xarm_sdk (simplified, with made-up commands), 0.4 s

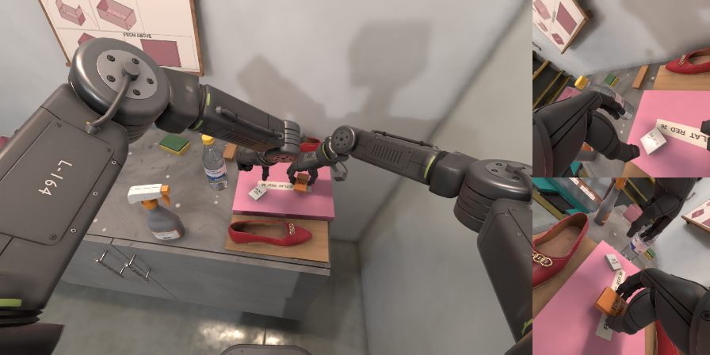R 582 -91 887, 1 0 -100, 23 97 0, 31, tips 13 16 104, 20 60 105, 6 60 106, -8 35 48, -18 34 44. L 564 44 952, -1 1 -100, -65 -76 0, 53, tips 13 -6 105, 20 -72 106, 5 -72 105, -8 -34 55, -18 -33 50. Base. Head 2 51. Camera 132 1 1467, 62 2 -78, 3 -100 0
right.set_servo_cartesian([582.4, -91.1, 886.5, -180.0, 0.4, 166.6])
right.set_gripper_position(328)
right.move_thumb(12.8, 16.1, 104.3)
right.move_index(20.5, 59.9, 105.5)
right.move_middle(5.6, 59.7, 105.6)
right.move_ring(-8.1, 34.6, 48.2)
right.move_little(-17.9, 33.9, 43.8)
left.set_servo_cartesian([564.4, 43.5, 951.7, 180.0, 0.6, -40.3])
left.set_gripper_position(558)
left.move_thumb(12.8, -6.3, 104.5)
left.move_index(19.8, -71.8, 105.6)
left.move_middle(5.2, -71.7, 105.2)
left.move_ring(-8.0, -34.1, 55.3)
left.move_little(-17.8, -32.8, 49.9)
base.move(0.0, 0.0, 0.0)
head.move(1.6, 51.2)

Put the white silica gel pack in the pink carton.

right.set_servo_cartesian([587.9, -158.0, 945.5, -180.0, 0.2, 166.6])
right.set_gripper_position(171)
right.move_thumb(13.7, 27.6, 102.1)
right.move_index(19.7, 53.6, 104.4)
right.move_middle(5.4, 53.6, 104.0)
right.move_ring(-9.0, 35.8, 47.0)
right.move_little(-17.9, 35.1, 42.7)
left.set_servo_cartesian([563.9, 35.7, 900.3, 179.9, 0.0, -41.0])
left.set_gripper_position(554)
left.move_thumb(13.0, -5.8, 104.5)
left.move_index(19.7, -72.0, 105.6)
left.move_middle(5.2, -71.8, 105.2)
left.move_little(-17.8, -32.9, 50.5)
base.move(-0.1, 0.1, 0.0)
